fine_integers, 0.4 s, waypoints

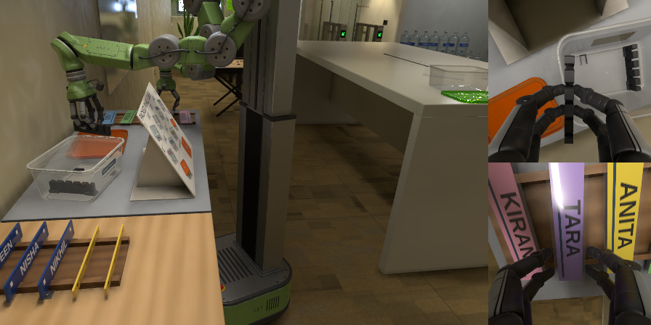R 149 -510 898, 0 0 -100, 91 -40 0, 51, tips 18 -34 146, 18 34 146, -18 34 146, -18 -33 146. L 554 -29 1005, -14 13 -98, 70 71 -1, 7, tips 19 10 145, 18 -12 146, -18 -12 146, -18 11 145. Base. Camera 658 1245 1410, -44 -80 -41, -88 47 3
14929,-50990,89772,-26309,-17141,-36,5139,1842,-3367,14638,1842,3372,14636,-1842,3370,14636,-1842,-3296,14635,55368,-2892,100467,-11265,-27395,-1005,676,1864,1044,14546,1842,-1232,14607,-1842,-1171,14575,-1842,1115,14544,0,0,0

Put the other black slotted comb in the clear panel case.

14924,-50972,89811,-26322,-17141,-25,5131,1842,-3302,14673,1842,3424,14665,-1842,3425,14665,-1842,-3350,14565,57436,2802,96448,-8437,-28256,-721,0,1850,-2171,12372,1842,3298,11100,-1842,3312,11106,-1842,-3286,11245,-4,0,0
